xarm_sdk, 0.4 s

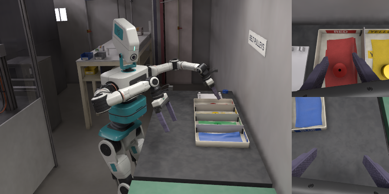R 481 -204 166, 38 6 -92, 16 -99 0, 128. L 526 490 99, 40 27 -87, 55 -84 -1, 66. Base. Camera 1093 -1391 844, -51 78 -36, 85 53 -5
right.set_servo_cartesian([481.1, -203.5, 165.7, 180.0, -22.9, 9.2])
right.set_gripper_position(849)
left.set_servo_cartesian([526.5, 490.5, 99.2, -179.2, -29.1, 32.6])
left.set_gripper_position(439)
base.move(0.0, 0.0, 0.0)

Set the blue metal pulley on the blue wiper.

right.set_servo_cartesian([480.9, -203.4, 166.0, 179.9, -22.9, 9.2])
left.set_servo_cartesian([511.3, 585.1, 97.9, -178.7, -31.3, 37.5])
base.move(-0.1, 0.0, 0.0)
